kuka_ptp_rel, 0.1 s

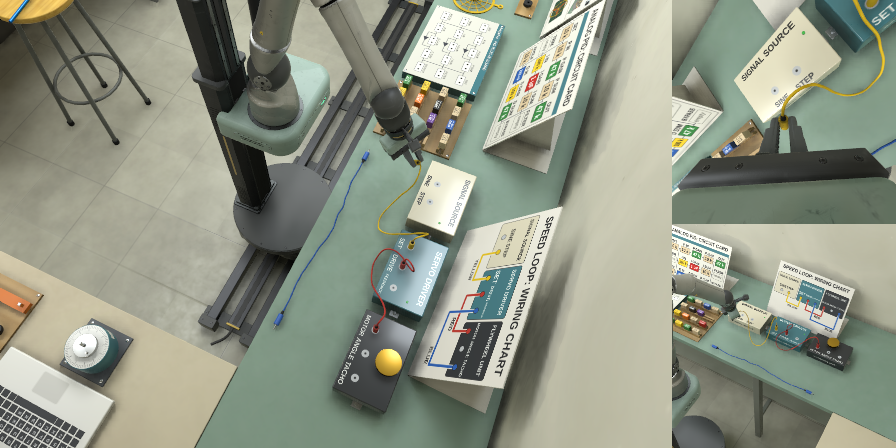R joints -10 10 -24 129 40 23 -11, 490 -55 132, 41 9 -91, -52 -79 -32, 13. Torso joints 480. Camera 601 -794 1198, -19 41 -90, 91 42 0

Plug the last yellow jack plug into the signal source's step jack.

PTP_REL {A1 3.06, A2 0.31, A3 2.99, A4 0.46, A5 4.80, A6 -2.69, A7 -8.15}
GRIP(0.0)
